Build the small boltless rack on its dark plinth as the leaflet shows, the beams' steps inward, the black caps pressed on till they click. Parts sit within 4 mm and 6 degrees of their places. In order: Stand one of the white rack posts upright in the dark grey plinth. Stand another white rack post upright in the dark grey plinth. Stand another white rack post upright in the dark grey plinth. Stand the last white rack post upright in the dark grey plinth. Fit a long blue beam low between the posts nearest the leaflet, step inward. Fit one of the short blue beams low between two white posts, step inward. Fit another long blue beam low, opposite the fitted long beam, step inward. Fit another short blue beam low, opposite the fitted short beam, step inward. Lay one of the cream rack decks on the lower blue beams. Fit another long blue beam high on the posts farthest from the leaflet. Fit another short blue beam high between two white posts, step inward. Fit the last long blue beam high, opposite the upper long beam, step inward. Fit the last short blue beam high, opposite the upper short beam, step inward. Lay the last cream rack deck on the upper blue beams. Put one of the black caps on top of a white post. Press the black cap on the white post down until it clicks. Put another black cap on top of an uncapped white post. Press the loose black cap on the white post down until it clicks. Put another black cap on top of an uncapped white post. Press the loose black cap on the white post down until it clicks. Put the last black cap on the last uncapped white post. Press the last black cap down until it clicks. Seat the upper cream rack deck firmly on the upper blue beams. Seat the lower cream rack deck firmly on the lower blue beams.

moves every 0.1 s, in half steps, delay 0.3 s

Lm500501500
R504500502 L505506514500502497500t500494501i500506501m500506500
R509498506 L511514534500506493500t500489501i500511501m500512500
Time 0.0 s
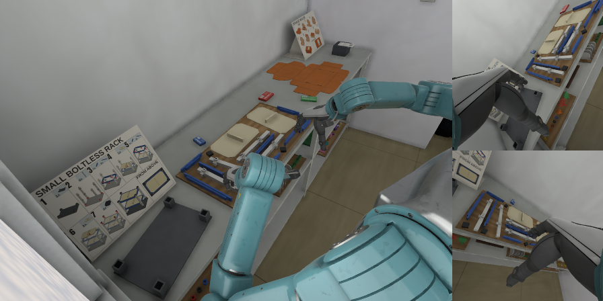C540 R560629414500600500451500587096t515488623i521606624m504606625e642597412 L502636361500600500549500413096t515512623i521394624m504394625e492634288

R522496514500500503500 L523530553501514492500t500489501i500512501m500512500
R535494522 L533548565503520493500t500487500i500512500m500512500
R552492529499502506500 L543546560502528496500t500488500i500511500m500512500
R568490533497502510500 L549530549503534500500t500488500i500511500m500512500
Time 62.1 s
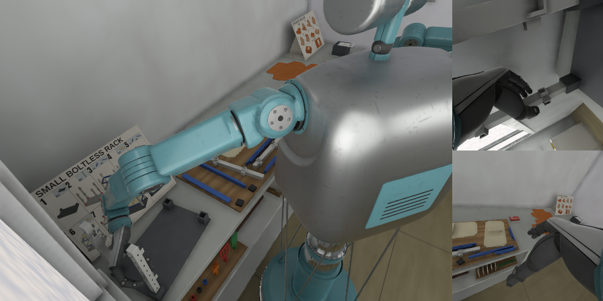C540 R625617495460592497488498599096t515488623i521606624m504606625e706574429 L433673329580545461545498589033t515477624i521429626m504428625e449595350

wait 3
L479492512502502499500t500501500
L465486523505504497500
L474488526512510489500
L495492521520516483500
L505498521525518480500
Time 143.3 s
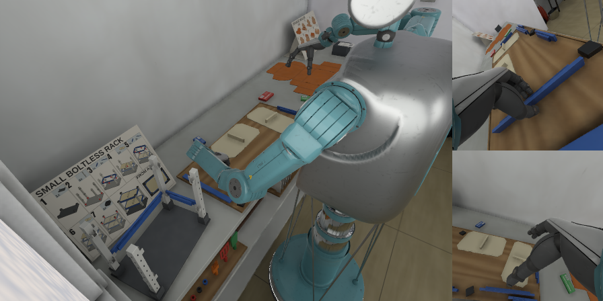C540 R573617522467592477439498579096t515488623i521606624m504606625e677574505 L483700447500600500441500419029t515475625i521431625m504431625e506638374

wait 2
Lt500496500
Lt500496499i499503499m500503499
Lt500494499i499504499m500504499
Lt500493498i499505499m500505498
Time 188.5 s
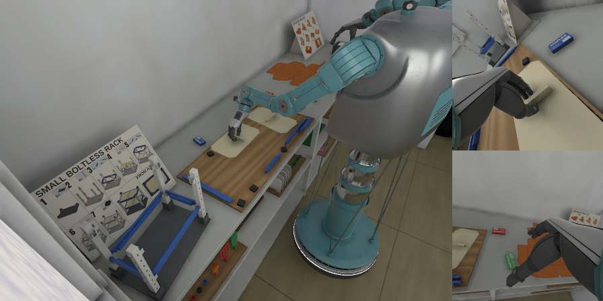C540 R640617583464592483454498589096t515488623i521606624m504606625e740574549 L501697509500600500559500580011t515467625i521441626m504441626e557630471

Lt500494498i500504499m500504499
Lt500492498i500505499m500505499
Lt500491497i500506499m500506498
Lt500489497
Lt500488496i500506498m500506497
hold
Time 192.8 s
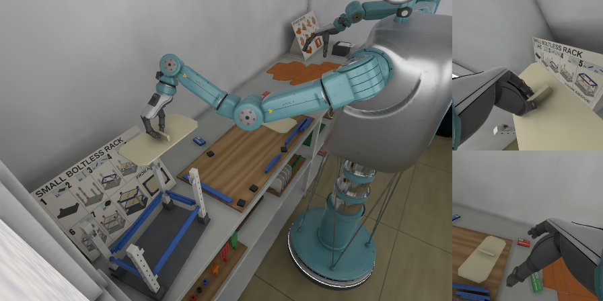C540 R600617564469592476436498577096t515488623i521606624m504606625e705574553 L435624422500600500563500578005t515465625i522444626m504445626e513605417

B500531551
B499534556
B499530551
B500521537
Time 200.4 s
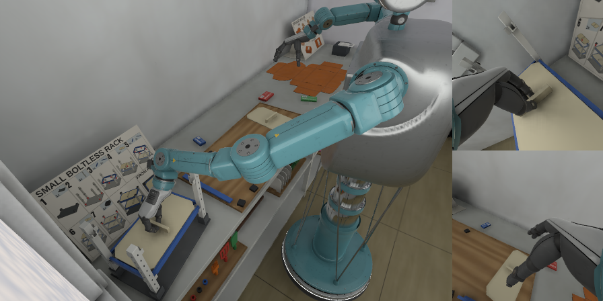C540 R564617542474592469421498561096t515488623i521606624m504606625e669574553 L433671367496600497545504589005t515465625i522444626m504445626e511602363

hold
L498500501
hold
L500500500
hold
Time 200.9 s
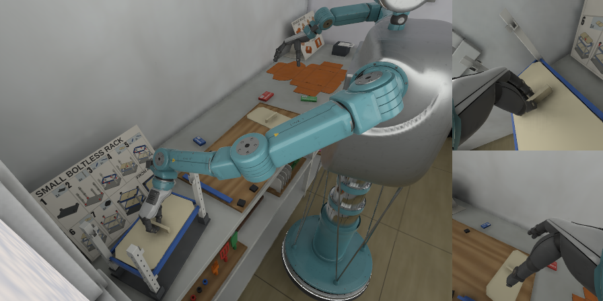C540 R564617542474592469421498561096t515488623i521606624m504606625e669574553 L433671367496600497542504591005t515465625i522445626m504445626e510602364

hold
hold
hold
Lt500511500i500489500m500490500
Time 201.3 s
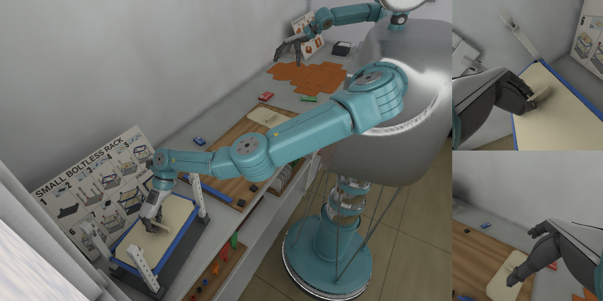C540 R564617542474592469421498561096t515488623i521606624m504606625e669574553 L433672367496600497542504590005t515465625i522445626m504445626e510602364

Lt501516499m500488499
Lt501520498i499489500m500488498
Lt500507500i500495500m500494500
Lt500496501i500501500m500501501
Lt500491501i500503500m500504501
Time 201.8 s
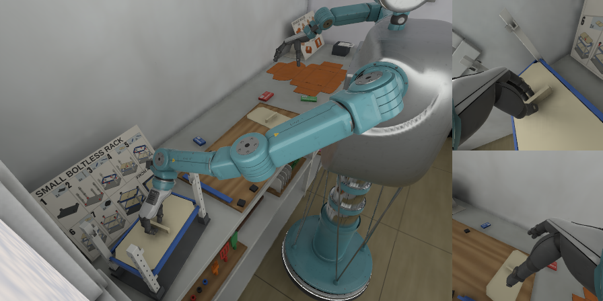C540 R564617542474592469421498561096t515488623i521606624m504606625e669574553 L433671367496600497542504591028t515478624i522435626m504434625e510602364

Lt500492500
hold
hold
L500476503t500502500i500496499m501496500
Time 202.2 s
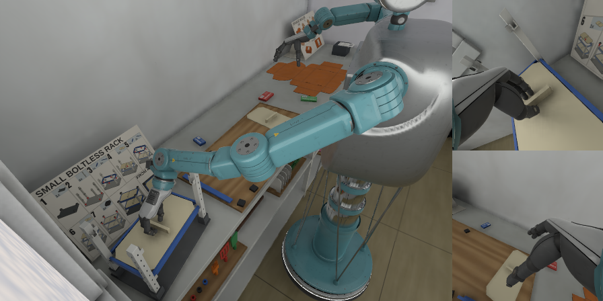C540 R564617542474592469421498561096t515488623i521606624m504606625e669574553 L433671367496600497542504591023t516474624i522436626m504436625e510602364

L501452509500502500500t500507500i500491499m501491500
L502436528499506498500i500492500
L509438550498512497500e491470491
L514450576498516497500
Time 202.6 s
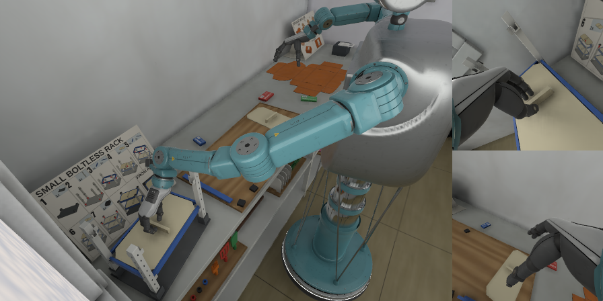C540 R564617542474592469421498561096t515488623i521606624m504606625e669574553 L433667368496600497543504590026t515474624i522433625m504433625e510600362

L523466591499516498500
L533484602499514498500
L540498599500510500500
L545514595500508500500
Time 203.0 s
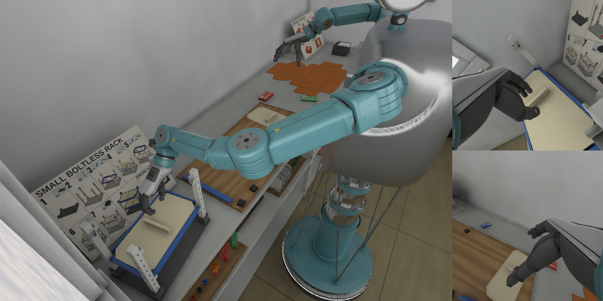C540 R564617542474592469421498561096t515488623i521606624m504606625e669574553 L436656382497600496552505586036t515479624i522428626m505428625e509596362

L549526593502508499500e499516540
L551536589500508497500e501516543
L553542585500506497500
L554550580503504498500
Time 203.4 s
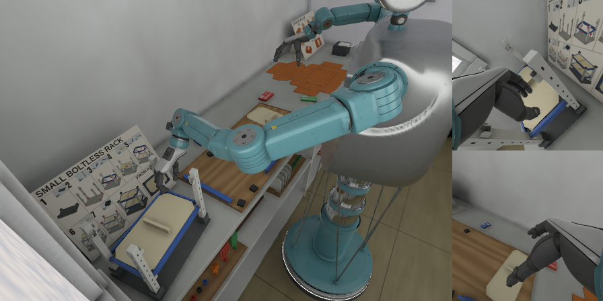C540 R564617542474592469421498561096t515488623i521606624m504606625e669574553 L445658402497600496557505582036t515479624i522428626m505428625e508599370

L554558572
L553568561503502498500
L550574550503502498500
L543572533503500498500
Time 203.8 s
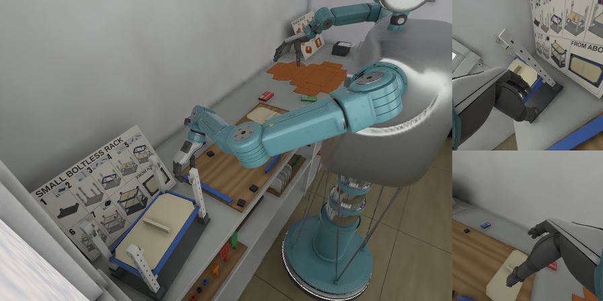C540 R564617542474592469421498561096t515488623i521606624m504606625e669574553 L457668419498600498560503580036t515479624i522428626m505428625e510605380

L534566520503498498500
L523552511
L513538508
L506522505
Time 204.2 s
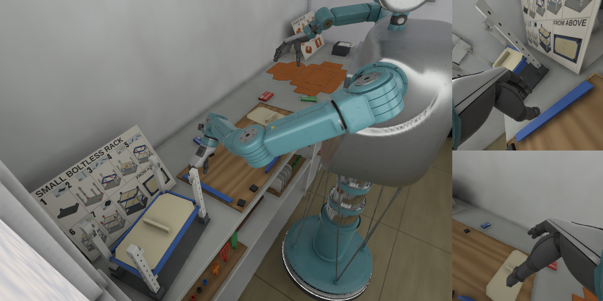C540 R564617542474592469421498561096t515488623i521606624m504606625e669574553 L466683427500600500560501580036t515479624i522428626m505428625e515613386

L502510503
hold
hold
L500500500
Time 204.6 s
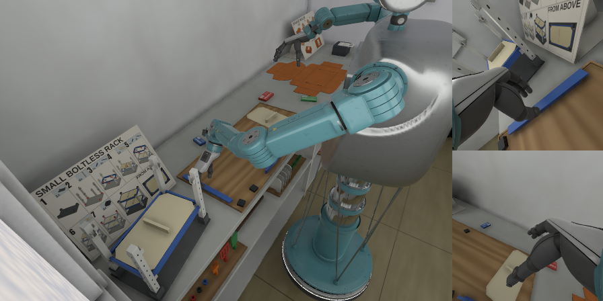C540 R564617542474592469421498561096t515488623i521606624m504606625e669574553 L468689428500600500560500580036t515479624i522428626m505428625e516616389

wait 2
L500518500
L500534500e506506515
L500542500e509508520
L499538498
L502532499502500499500
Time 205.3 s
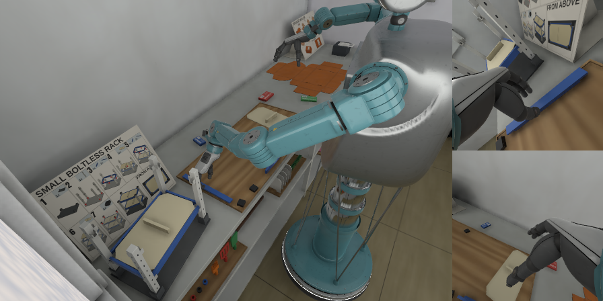C540 R564617542474592469421498561096t515488623i521606624m504606625e669574553 L468692428500600500560500580036t515479624i522428626m505428625e517616391

L500522500
L498512501500500500500
L500506500
hold
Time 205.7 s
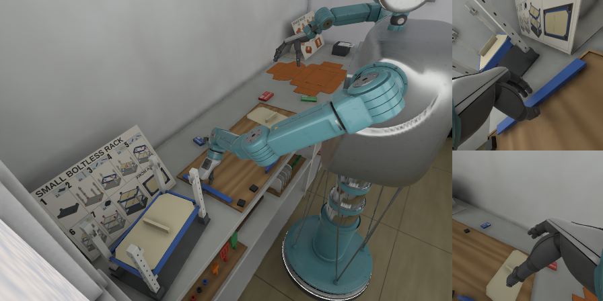C540 R564617542474592469421498561096t515488623i521606624m504606625e669574553 L468699428501600501560499580036t515479624i522428626m505428625e519618394

hold
hold
Lt500492500i500507500m500508500
Lt500490500i500510500m500510500
hold
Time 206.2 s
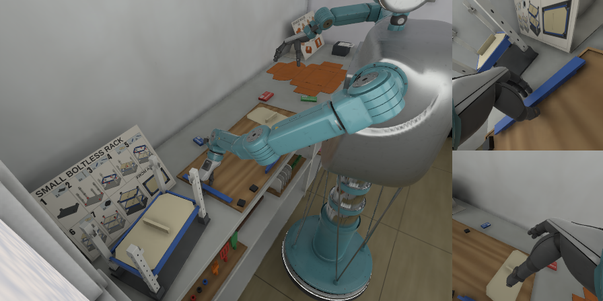C540 R564617542474592469421498561096t515488623i521606624m504606625e669574553 L468700428500600500560500580036t515479624i522428626m505428625e520619395

hold
Lt500497500i499504499m499505500
Lt499495500i499506499m499506499
Lt499492500i499507498m499508499
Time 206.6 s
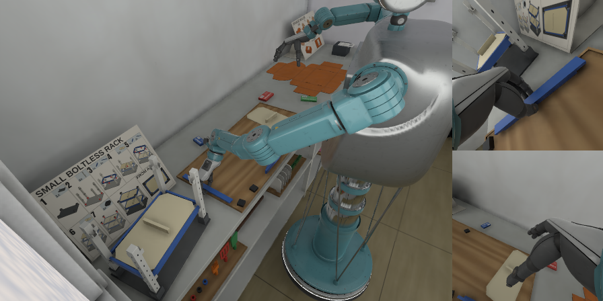C540 R564617542474592469421498561096t515488623i521606624m504606625e669574553 L468700428500600500560500580020t515471624i522436626m505436626e520619395

Lt500490499i499508498m500509498
Lt500488498m500509497
Lt501487496i500507497m501509495
Lt502486494m501509493
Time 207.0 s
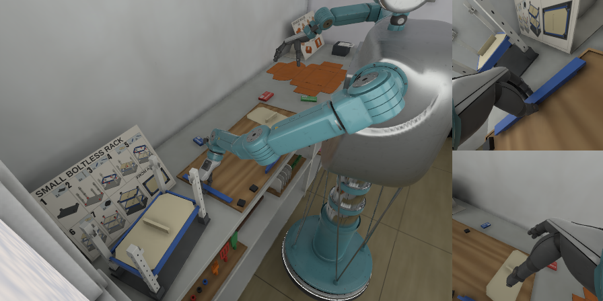C540 R564617542474592469421498561096t515488623i521606624m504606625e669574553 L467699428500600500560500580018t514471626i521438626m503437627e520618395

hold
hold
L502476503
L501450502
L497432500504504502500
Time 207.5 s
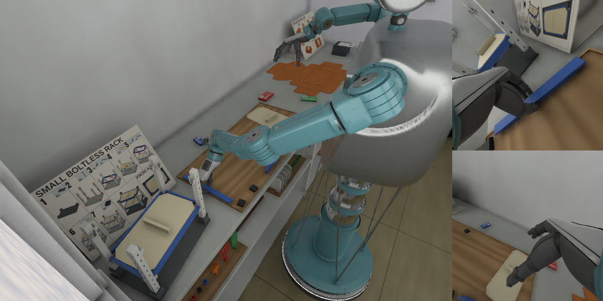C540 R564617542474592469421498561096t515488623i521606624m504606625e669574553 L467700428500600500560500580017t515469624i521437625m504437625e520619395

L497426500506508505500
L496414501508514511500
L494404502509520516500e474462435
L491404504509522520500e477458440
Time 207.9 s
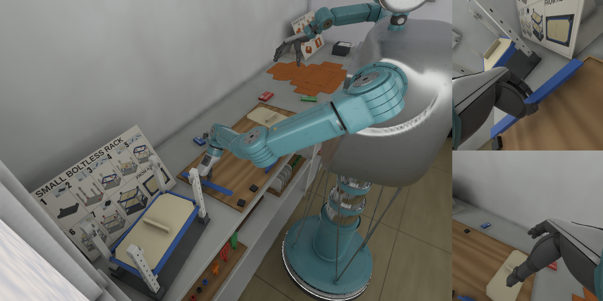C540 R564617542474592469421498561096t515488623i521606624m504606625e669574553 L467689429499600502562499579017t516470624i521438625m504439623e516615386

L492408506507524524500
L491410509505524528500
L490408507505522531500
L489406508505520531500
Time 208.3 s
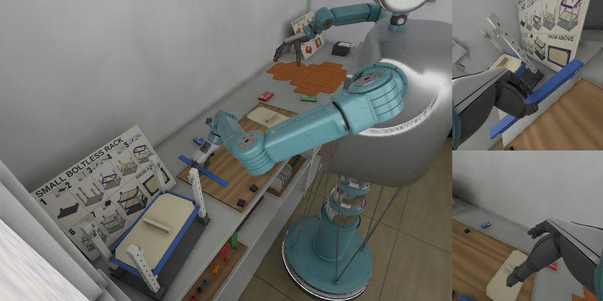C540 R564617542474592469421498561096t515488623i521606624m504606625e669574553 L465670429487599509572503569017t516470624i521438625m504439623e511607373

L489404508505520531500e491462470
L489402508505520531500e491460470
L489402505503520532500e494464470
L490402503503518532500e498468470
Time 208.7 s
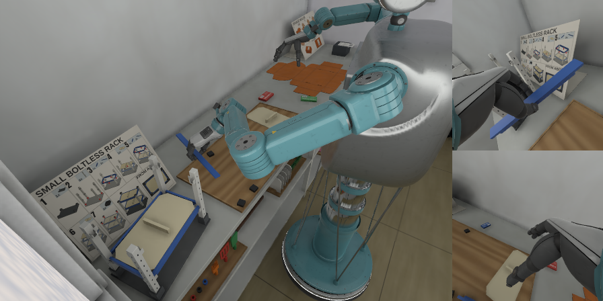C540 R564617542474592469421498561096t515488623i521606624m504606625e669574553 L462647431465592517580520556017t516470624i521438625m504439623e509601366

L490402503503518532500e499468471
L490404500503518532500e501470470
L492408499504516534500e503474466
L494412495503516535500e506476467
